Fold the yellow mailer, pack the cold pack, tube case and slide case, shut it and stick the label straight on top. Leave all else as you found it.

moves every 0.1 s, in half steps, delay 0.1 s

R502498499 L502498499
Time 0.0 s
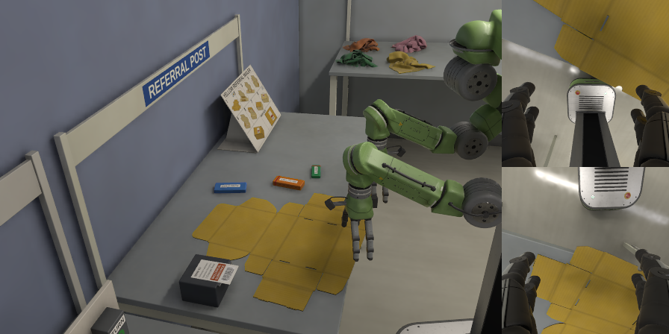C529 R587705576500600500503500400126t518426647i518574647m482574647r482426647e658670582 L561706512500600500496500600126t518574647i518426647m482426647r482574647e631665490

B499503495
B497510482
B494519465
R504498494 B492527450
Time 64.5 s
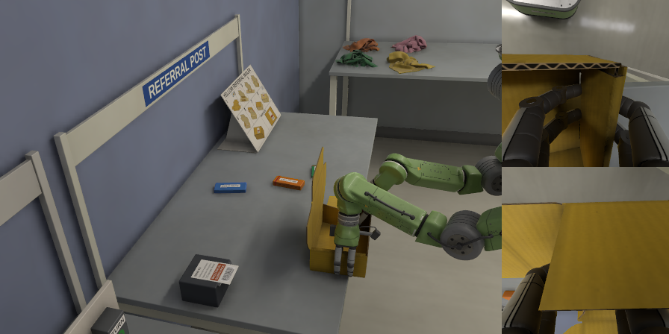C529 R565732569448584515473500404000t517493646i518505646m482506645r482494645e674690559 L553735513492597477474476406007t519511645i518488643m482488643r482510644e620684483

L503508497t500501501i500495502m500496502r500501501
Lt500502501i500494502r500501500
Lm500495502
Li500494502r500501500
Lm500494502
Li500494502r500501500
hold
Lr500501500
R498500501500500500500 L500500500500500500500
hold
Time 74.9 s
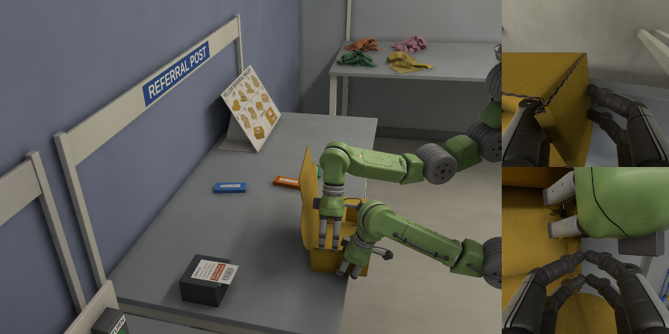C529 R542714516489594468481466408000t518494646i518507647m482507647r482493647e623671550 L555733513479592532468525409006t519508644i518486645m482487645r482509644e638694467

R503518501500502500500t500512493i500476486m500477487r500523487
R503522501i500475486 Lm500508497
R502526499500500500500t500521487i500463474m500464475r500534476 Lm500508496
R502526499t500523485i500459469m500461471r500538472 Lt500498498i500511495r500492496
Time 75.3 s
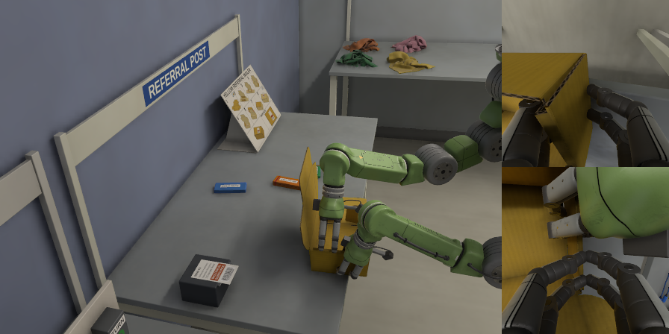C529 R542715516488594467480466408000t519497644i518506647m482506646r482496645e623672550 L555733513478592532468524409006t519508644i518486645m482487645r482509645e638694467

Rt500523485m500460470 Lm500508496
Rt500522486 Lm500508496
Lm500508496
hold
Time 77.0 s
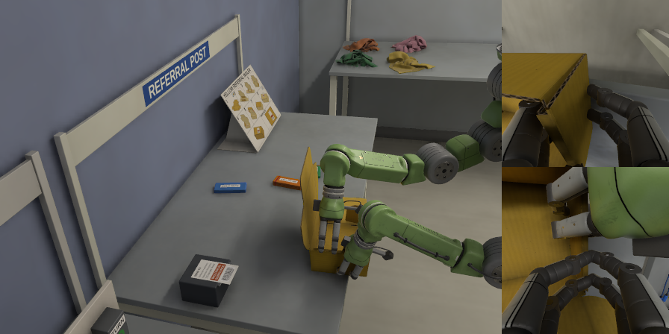C529 R542717518488593466480465409000t519502641i518509648m482510648r482502642e624672551 L555733513478592532468524409005t519508644i518487644m482488644r482509644e638694468

R505548502 Li500512495
R505550502r500501501 Lm500510496
R505552502 Lt500497499r500490496
Li500512494
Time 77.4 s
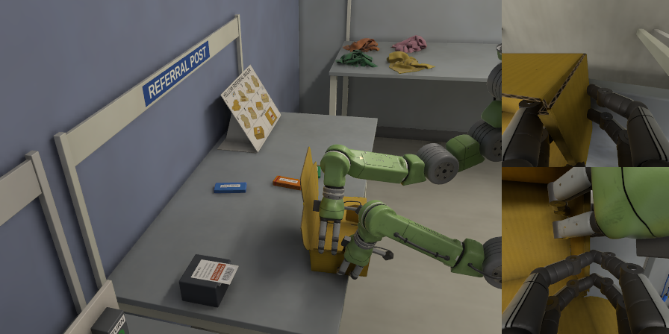C529 R542717518487593466481464409000t519504639i518511648m482512649r482503641e624672551 L555733513478592532468524408006t519508644i518486645m482488645r482509645e638694468

hold
hold
R503524501
R500502500
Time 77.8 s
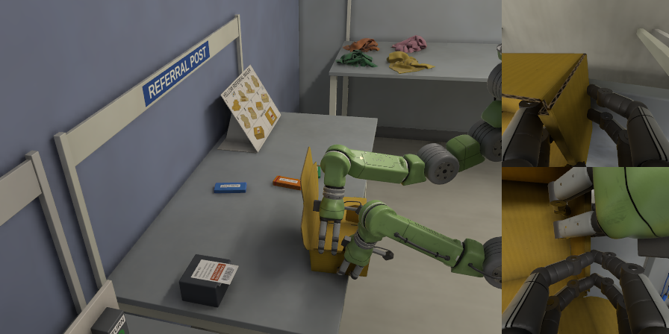C529 R542717518487593466481464409000t519504639i518512648m482512649r482503641e624672551 L555733513478592532468524409006t519508644i518486645m482488645r482509644e638694467

R501486504
R507472514 Lt501498499i500513494
R519458531500502500500 L504502499500502500500m500511495r500491496
R530454551t499500501i500485493m500485493r500506498 L503502501500504500500i500513494
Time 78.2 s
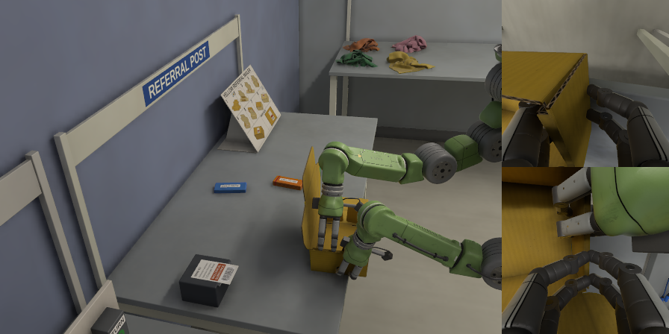C529 R542713520489594467480466408000t519499643i518508648m482510648r482499644e625671553 L554733513479592532467524409005t519508644i518487644m482487645r482508644e638694467

R543466574500504500500t499501501i500484493m500483493r500508497 L501502502500506500500
R552480594500504500500t500502500i500482492m500482492r500509496 L496500501500506500500m500511495
R556490606499504498500t500503499i500481491m500481491r500511495 L494500502500506500500
R558494605499504498500m500482491r500510495 L494500502500506500500t500497499
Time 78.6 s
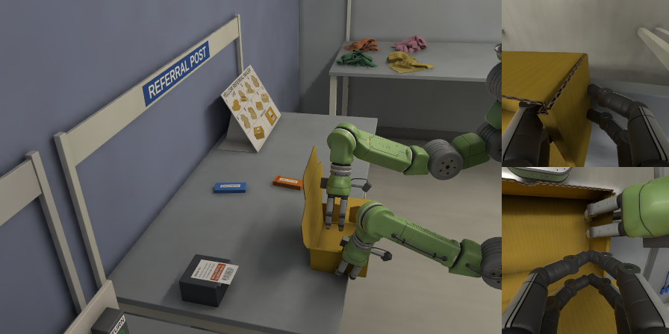C529 R552707537487594467477465409000t519499643i518508649m482509648r482499645e634672560 L554733513480592533464524410005t519508644i518487644m482487645r482508644e637694468

R558496605499504498500t500486506i500500499m500500499r500493503 L496500501
R559498604t500457510i500538505m500538505r500455509 L498500501500504500500t500500499i500510494m500509495r500494497
R559498604499504498500t500438506i500564499m500563499r500431502e541486526 Lt500509500i500502496m500501497r500504499e496502501
R557498603t500444496i500561496m500559496r500438496 L500500500497500499500t499507501i500504497m500504497r500501499
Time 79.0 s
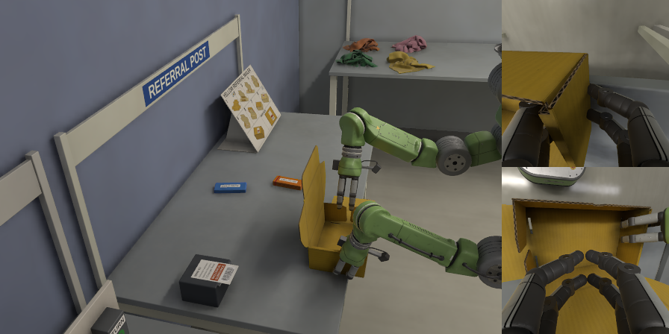C529 R564706560487593466475464410040t519470652i518526653m482527653r482474653e645672567 L553733513481592533461524411006t519510644i518487644m482488644r482509644e636694468

R557500603501504497500t500466493r500464493 L499496503487494494500t499512502i500496500m500496500r500508501
R559504604501504497500r500486496 L498492505475490490500t500514502i500485502m500486501r500515502
R559510604499504498500t500496499i500503499r500497499 L496488506469490490500t500517501i500476503m500476502r500524502
R557518603499504498500i500500499m500501500 L494490508471490489500t500517501i500473504m500474503r500524502
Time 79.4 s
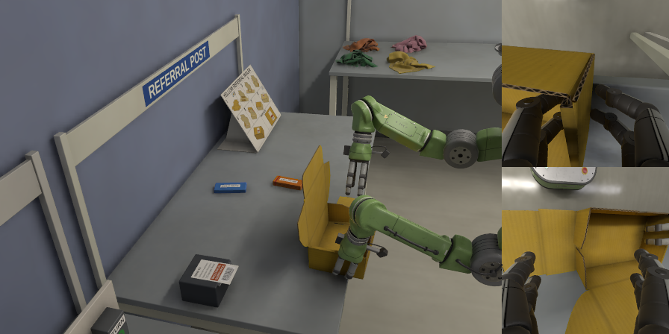C529 R576706583486593466471463411126t519425646i518574647m482574647r482426647e652670572 L552733514485597521466515407029t519525646i518480643m482480644r482521645e629691472

R557524603501504497500t500501500 L493496511477492489500t500518500i500475502m500477502r500521501
R558528601501504497500 L493502511484498491500t500518500i500478501m500480501r500519501
R557528599499504498500i500501500 L494506508487500492500t500518500i500480500m500481500r500518500
R557530599 L494506508487500494500t500517500i500481500m500481500r500518500
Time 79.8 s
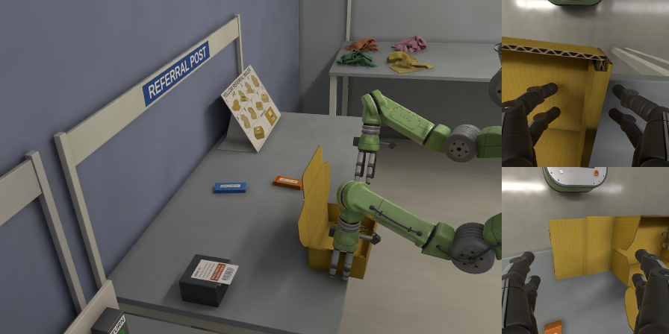C529 R587710603486593466469463413126t519426647i518573647m482574647r482426647e654669576 L551732515491599506471503404077t518545646i518453646m482454647r482545647e623688477

R556538595502504499500 L493506509489500493500t500515501i500482500m500482500r500518500
R555550587502504499500 L493506509489500493500t500516500i500486500m500484500r500518500
R549574563501504497500e507520525 L494504508492500494500i500492500
R541592539501504497500e509532514 L498506505494500496500t500507500e487488511
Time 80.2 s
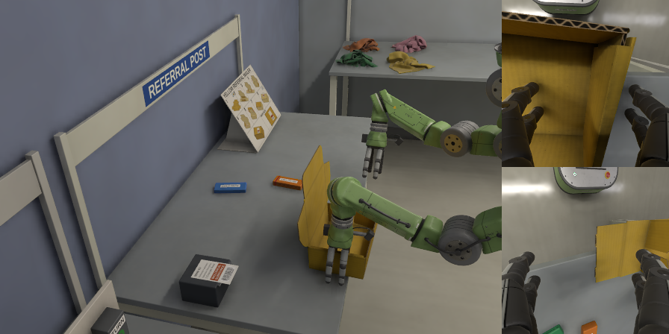C529 R600721625485593465466462414126t519426646i518574647m482574647r482426647e655670585 L549734518497600496471495405126t518570647i518428647m482428647r482571647e616685482

R528584514502504499500e509534501 L506520498e499496503
R516562499 L511534494498500501500t500501500
R509534495 L512536492
L511534494
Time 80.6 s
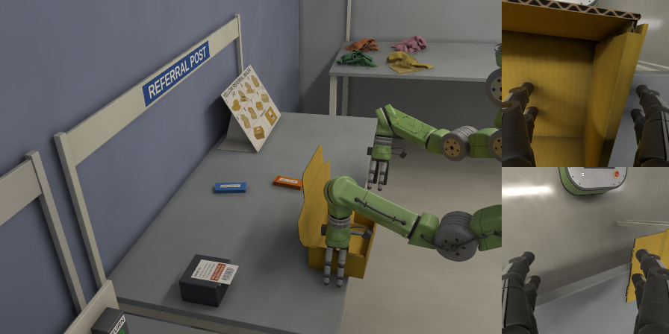C529 R605736628485593465464462415126t519426646i518574647m482574647r482426647e657675585 L549735518498600496471496405126t519574647i518424646m482424646r482574647e616684482

R498502501500502500500 Li500505502m500505502
R498500501 L509528497i500506503m500506502
R498500501500500500500 L509526497i500507503
L506522500480500505500i500508503m500507503
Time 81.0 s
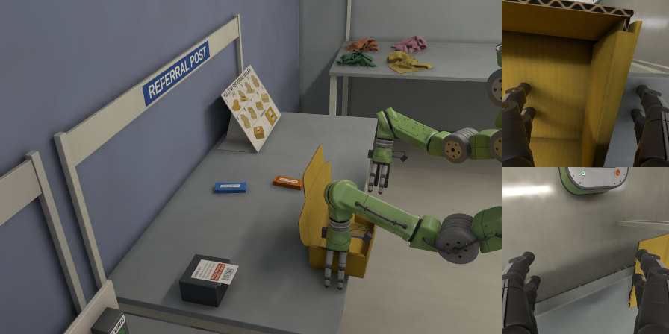C529 R606738628485593466463462415126t519426646i518574647m482574647r482426647e657676585 L549736518499600499471499404126t519574647i518422645m482422645r482574647e616685481

L503518501475500507500i500508504m500508504
L493520505i500508504
L483524506482496504500i500509504m500508503
L477526506i500510504m500509503
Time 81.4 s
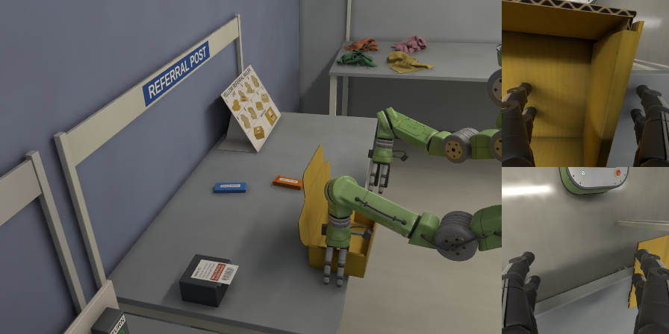C529 R606738628484593466463462415126t519426646i518574647m482574647r482426647e657676585 L548735519497600494470494405126t519574647i518422645m482423645r482574647e614683484

L476526504486494503500i500511505m500510504
L479526501i500512505m500511504
L485526499i500514505
Li500515505m500513505
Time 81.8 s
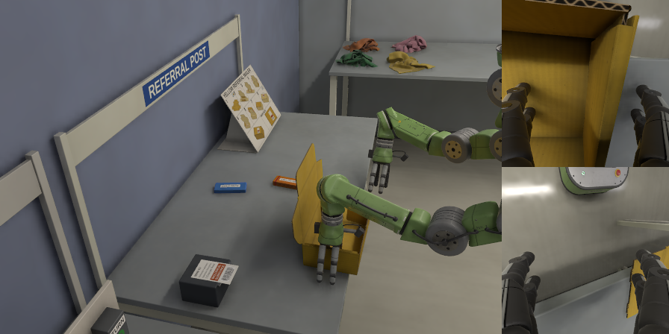C529 R606738628484593466463462415126t519426646i518574647m482574647r482426647e657676585 L544735521498600494471494405126t519574647i518421645m482422645r482574647e610682486

Li500515505m500513505
L499526492484494503500i500516505m500513505
Li500516505m500514505
R497500499 Li500517506
